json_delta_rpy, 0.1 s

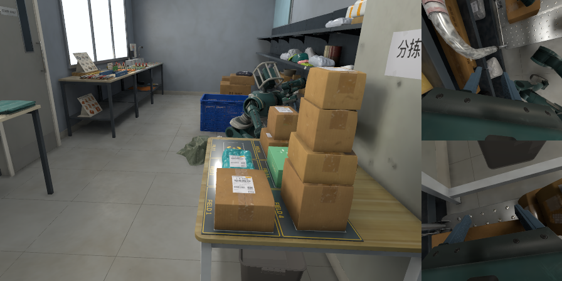R 493 -476 248, 36 -49 -80, -81 -58 -1, 97. L 358 -107 799, 37 8 -93, -92 -13 -37, 44. Base. Camera 1214 -2236 1307, -59 73 -34, 77 63 3

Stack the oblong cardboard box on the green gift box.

{"right": {"position": {"x": -7.5, "y": 9.9, "z": 0.2}}}
